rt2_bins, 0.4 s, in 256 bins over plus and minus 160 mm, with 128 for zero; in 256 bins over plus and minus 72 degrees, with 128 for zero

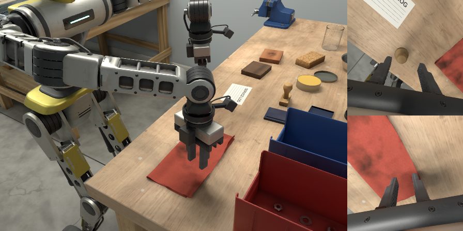R 591 -130 53, -1 0 -100, 96 -26 -1, 29. L 450 156 104, 9 -1 -100, 51 -86 5, 55. Camera 850 -600 569, -46 67 -58, 84 55 -3

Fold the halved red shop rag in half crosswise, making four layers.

0 121 179 137 128 128 76 180 116 137 129 130 118 89 128
